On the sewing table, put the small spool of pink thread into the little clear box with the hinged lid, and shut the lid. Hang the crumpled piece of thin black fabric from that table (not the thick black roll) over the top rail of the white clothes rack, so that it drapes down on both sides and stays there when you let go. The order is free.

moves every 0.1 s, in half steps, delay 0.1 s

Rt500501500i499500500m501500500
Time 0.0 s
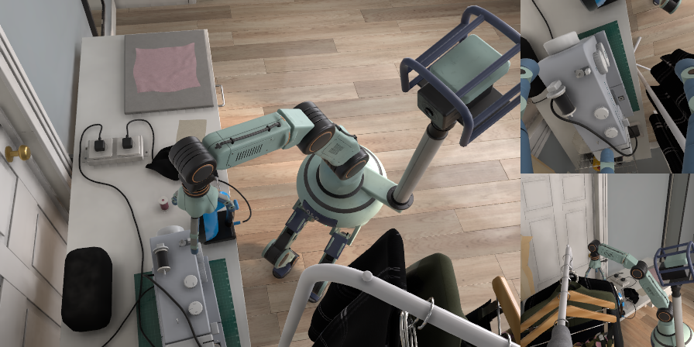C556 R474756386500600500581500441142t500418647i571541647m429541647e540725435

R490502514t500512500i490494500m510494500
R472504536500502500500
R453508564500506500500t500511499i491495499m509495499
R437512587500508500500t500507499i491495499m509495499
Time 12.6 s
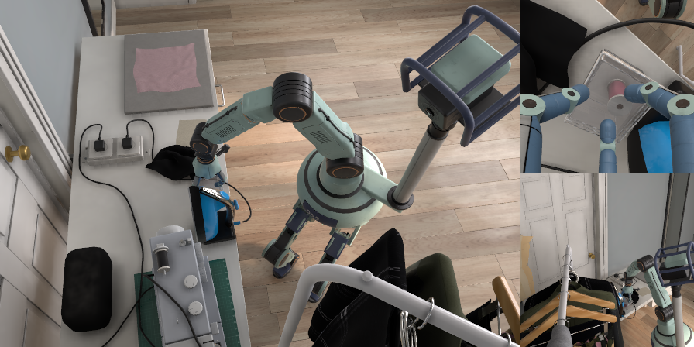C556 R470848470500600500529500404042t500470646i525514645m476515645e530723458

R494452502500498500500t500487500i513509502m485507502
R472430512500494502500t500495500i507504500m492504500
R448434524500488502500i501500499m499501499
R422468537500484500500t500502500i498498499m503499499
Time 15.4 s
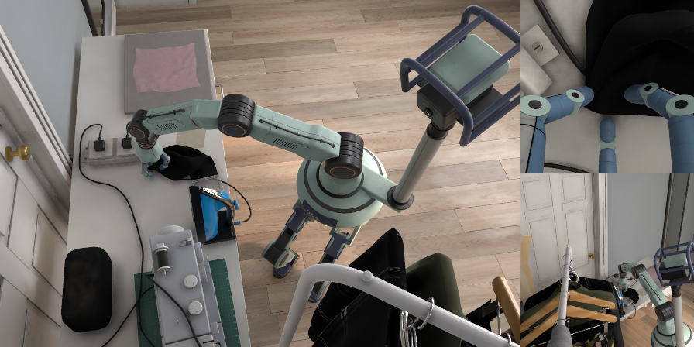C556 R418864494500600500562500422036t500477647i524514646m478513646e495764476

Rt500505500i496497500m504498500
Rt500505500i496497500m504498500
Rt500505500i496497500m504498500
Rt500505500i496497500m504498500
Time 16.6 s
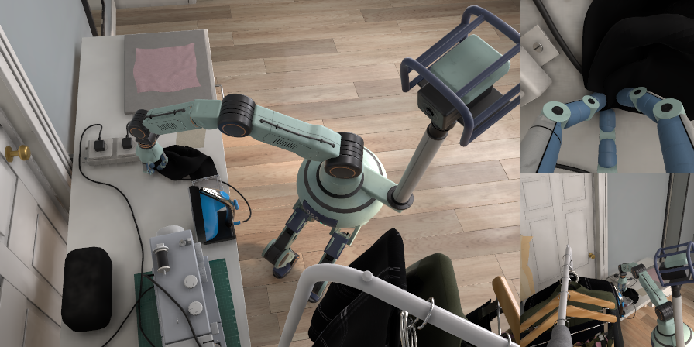C556 R418864494500600500562500422012t500491648i517510648m489507648e495764476

Rm507496499
Rm507495498
Rm507495498
Rm508495498
Rt500515492i483490491m517489488
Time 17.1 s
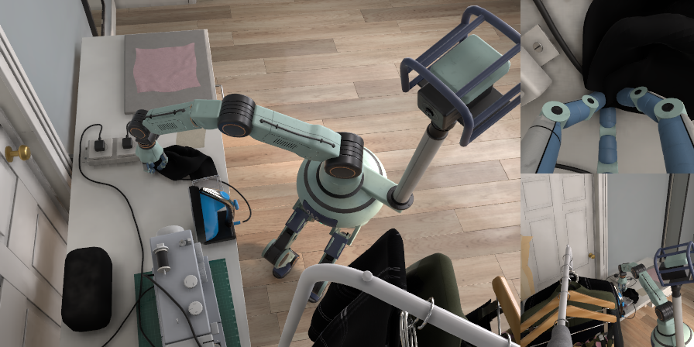C556 R418864494500600500562500422010t500489648i517510648m493505649e495764476

R498500500t500526484i470482479m530482474
R498492500t500534475i462477466m537477459e500492500
R500476498i467480470m535476461e500474502
R500460498t500532477e500460502
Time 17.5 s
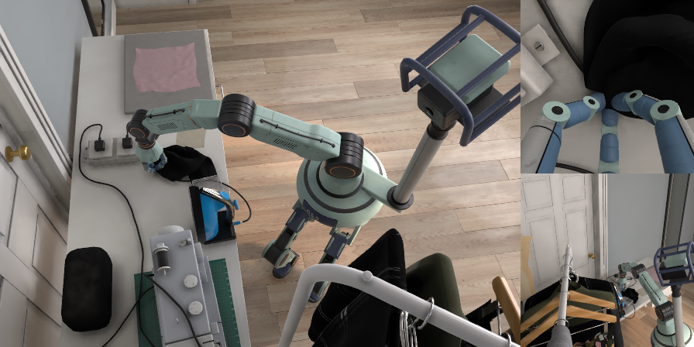C556 R417862494500600500562500422002t500491647i510507644m497506648e495762476

R500452500i469480472e502456502
R500458500e502460502
R500466500e498464502
R500484500i470481473e498478502
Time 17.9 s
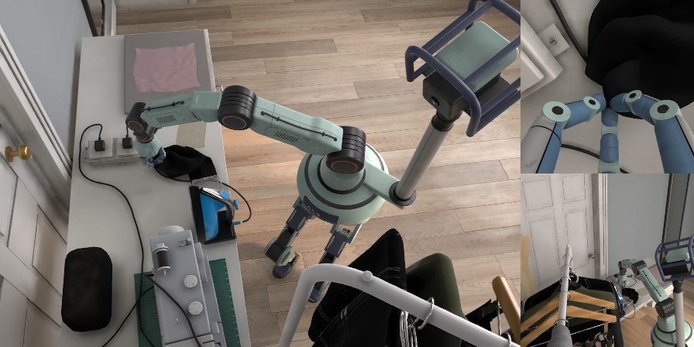C556 R417853494500600500562500422001t500492647i509507644m496505647e495753476

hold
hold
hold
hold
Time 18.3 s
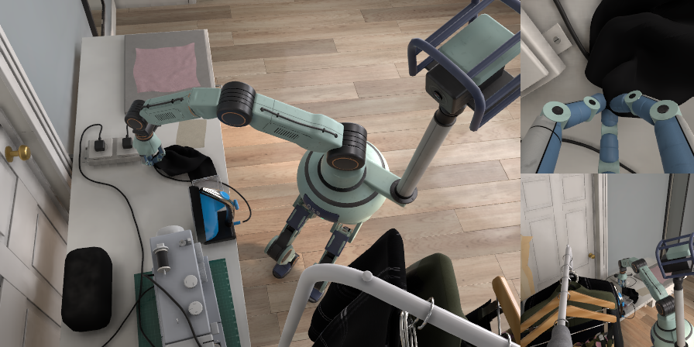C556 R417852494500600500562500422001t500492647i509506643m496505648e495752476

hold
hold
hold
R500494500i470482474
R500484500e500486500
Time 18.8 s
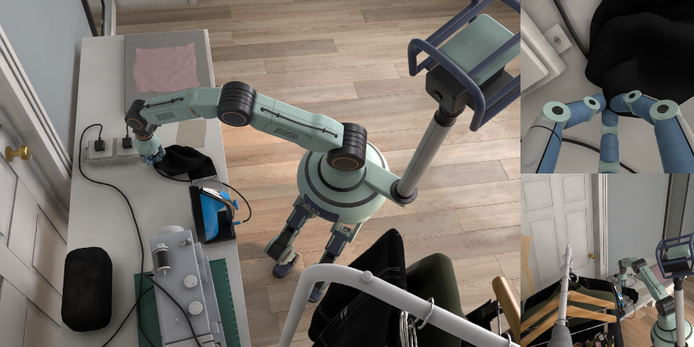C556 R418851494500600500562500422001t500492647i509506643m497505647e495752476

R500470500e500470500
R498456498e500458500
R498448496e500452500
R498452498e498452500
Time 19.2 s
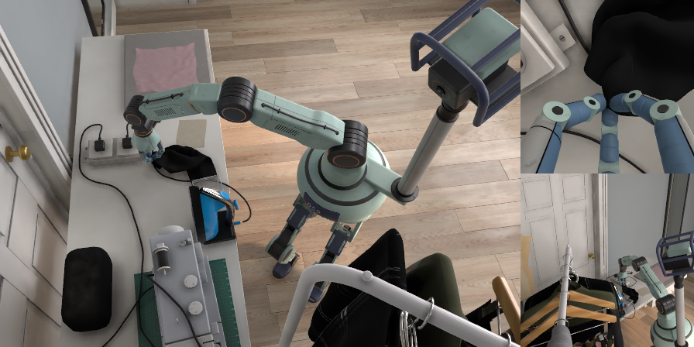C556 R417844494500600500562500422001t500492647i510506643m497506647e495744476

R498452498e498450500
R500458498498500500500e498450500
R500458498e496450502
R500460500e496450500
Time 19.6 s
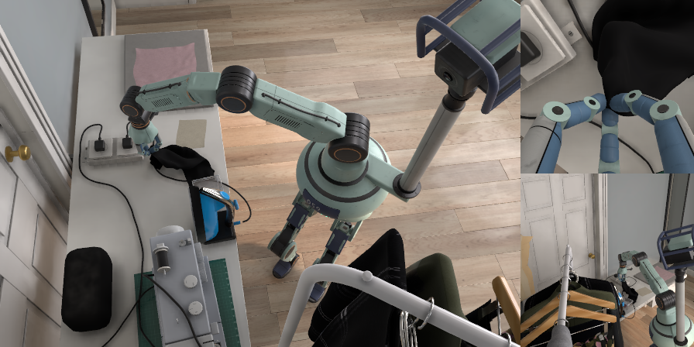C556 R417834494499600499562500422001t500492647i510506644m497505647e494733476

R498458500e496448500
R500466502e494450500
R504482504502500500500e492462502
R504496506e496480502
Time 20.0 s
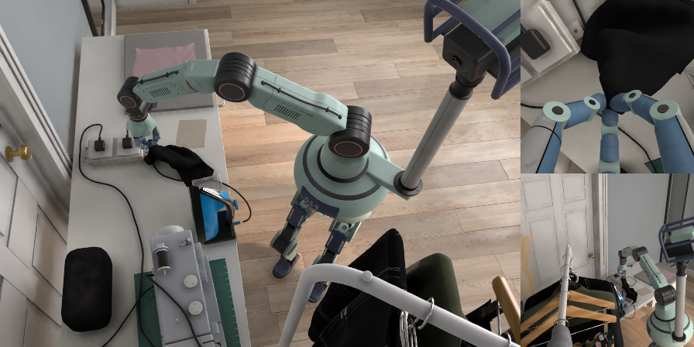C556 R417825494499600499562500422001t500492647i510506644m497505647e493722476

R504502506502500498500
hold
hold
hold
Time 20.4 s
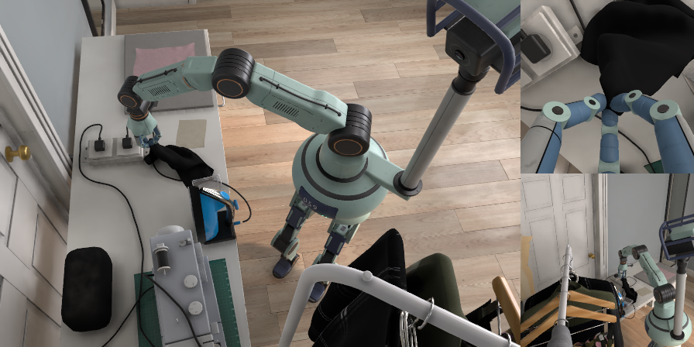C556 R418826495500600500562500422001t500492647i510506643m497505647e493723477

hold
hold
hold
hold
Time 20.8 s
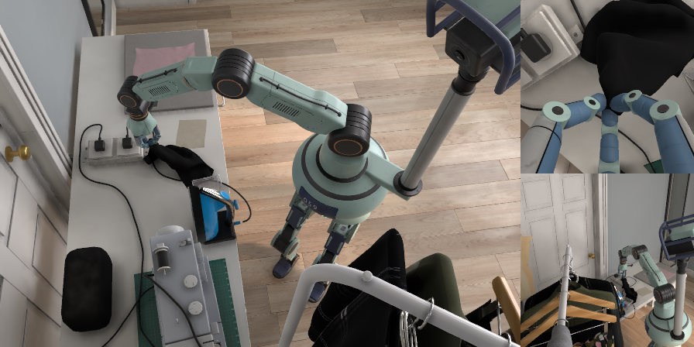C556 R418825495500600500562500422001t500492647i509506643m497505647e493723477

R500500498
hold
hold
hold
